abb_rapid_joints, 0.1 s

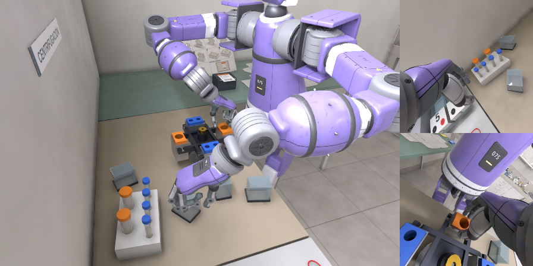R joints 101 26 -112 120 119 -61 -85, 206 -13 147, 0 1 -100, -96 29 0, 39, tips 15 19 125, 24 74 126, 6 74 125, -10 43 56. L joints 95 64 -89 88 92 -49 -8, 535 298 216, -1 0 -100, -86 51 0, 33, tips 15 -22 124, 24 -70 125, 6 -71 125, -10 -41 66. Torso joints 526. Base. Camera 733 610 657, -46 -68 -56, -83 56 0
T_ROB_R: MoveAbsJ [101.2,25.6,-112.2,119.7,118.8,-60.8,-84.5], vmax, fine, tool0;
T_ROB_R: g_MoveTo 39.4;
T_ROB_R: Set_thumb [15.1,19.2,124.5];
T_ROB_R: Set_index [23.8,73.5,125.7];
T_ROB_R: Set_middle [6.3,73.6,124.9];
T_ROB_R: Set_ring [-9.8,43.0,55.8];
T_ROB_L: MoveAbsJ [94.5,63.5,-88.6,88.3,92.5,-49.4,-7.8], vmax, fine, tool0;
T_ROB_L: g_MoveTo 33.3;
T_ROB_L: Set_thumb [15.1,-22.5,124.0];
T_ROB_L: Set_index [23.8,-70.5,125.1];
T_ROB_L: Set_middle [6.1,-71.1,125.1];
T_ROB_L: Set_ring [-10.2,-40.6,66.2];
Set_torso [526.3];
Set_base [0.0,0.0,0.0];

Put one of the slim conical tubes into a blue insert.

T_ROB_R: MoveAbsJ [105.5,34.7,-111.4,121.3,122.6,-62.0,-83.8], vmax, fine, tool0;
T_ROB_R: g_MoveTo 58.6;
T_ROB_R: Set_thumb [15.1,7.5,124.5];
T_ROB_R: Set_index [23.8,85.8,125.7];
T_ROB_R: Set_middle [6.3,85.9,124.9];
T_ROB_R: Set_ring [-9.8,41.5,60.3];
T_ROB_L: MoveAbsJ [93.4,55.0,-89.2,81.9,89.7,-47.3,-5.0], vmax, fine, tool0;
T_ROB_L: g_MoveTo 33.4;
T_ROB_L: Set_thumb [14.8,-22.6,123.9];
T_ROB_L: Set_index [24.2,-71.1,125.4];
T_ROB_L: Set_middle [6.1,-71.3,125.1];
T_ROB_L: Set_ring [-10.3,-40.6,66.3];
Set_torso [525.4];
Set_base [-0.1,0.0,0.0];
